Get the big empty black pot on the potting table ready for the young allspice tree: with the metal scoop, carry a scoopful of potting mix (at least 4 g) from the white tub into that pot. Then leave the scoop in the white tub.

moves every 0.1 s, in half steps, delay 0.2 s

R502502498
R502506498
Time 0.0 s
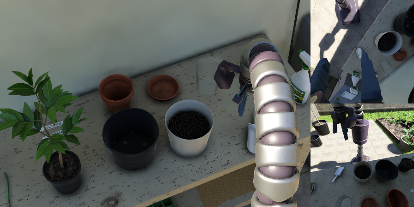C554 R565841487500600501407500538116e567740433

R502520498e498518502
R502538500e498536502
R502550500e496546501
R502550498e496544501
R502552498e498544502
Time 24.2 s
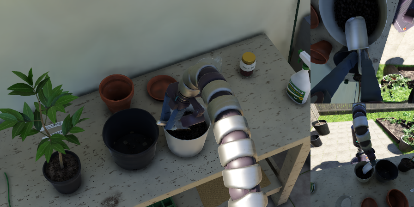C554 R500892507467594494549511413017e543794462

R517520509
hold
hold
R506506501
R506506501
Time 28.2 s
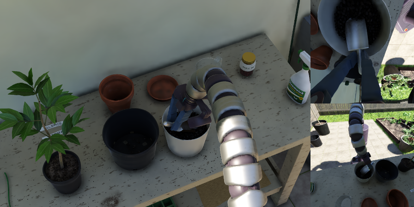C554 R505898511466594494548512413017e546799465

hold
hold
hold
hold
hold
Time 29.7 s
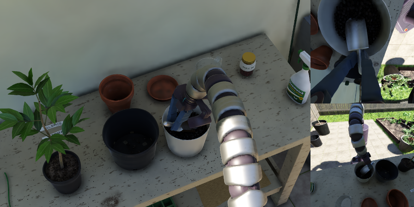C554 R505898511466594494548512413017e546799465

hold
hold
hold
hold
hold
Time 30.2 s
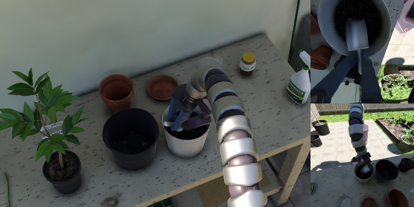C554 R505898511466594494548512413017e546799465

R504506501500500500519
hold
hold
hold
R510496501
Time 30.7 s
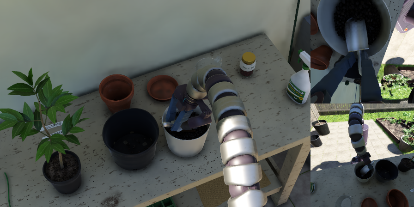C554 R505899511465594494548512413035e546800465

R520484505500500498500
R529466506500500498516
R537448507
R539432508500500498534
R534426505
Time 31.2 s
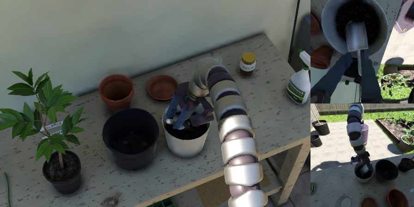C554 R508895511466594494548512413042e548797465

R528432502500500500518
R520446499
R512462502
R506484501
R502498498
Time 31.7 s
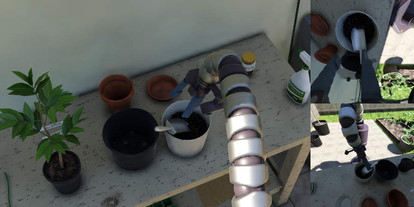C554 R517877513466594495548512413081e554788462

hold
hold
hold
hold
hold
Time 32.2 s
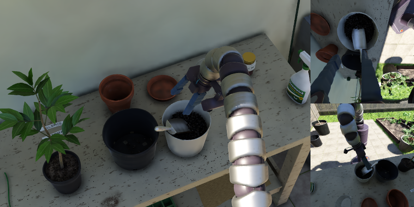C554 R517875513466594494548512413081e554788463

hold
hold
hold
hold
hold
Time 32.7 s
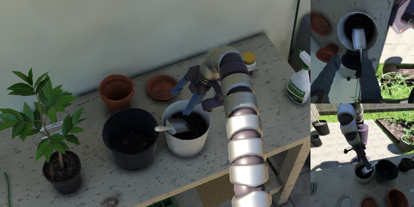C554 R517875513466594494548512413081e554788463

hold
hold
hold
hold
hold
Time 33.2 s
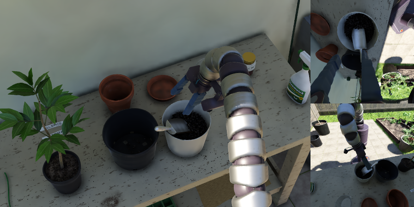C554 R517875513466594494548512413081e554788463

hold
hold
hold
hold
hold
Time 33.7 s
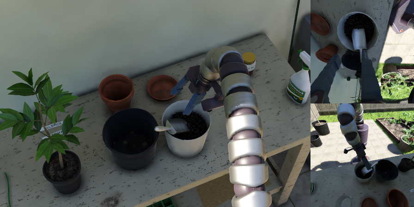C554 R517875513466594494548512413081e554788463

hold
hold
hold
hold
hold
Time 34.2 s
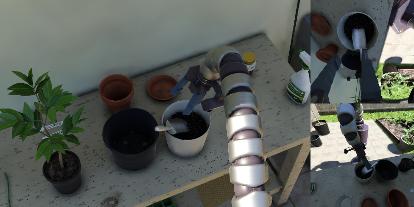C554 R517875513466594494548512413081e554788463

done
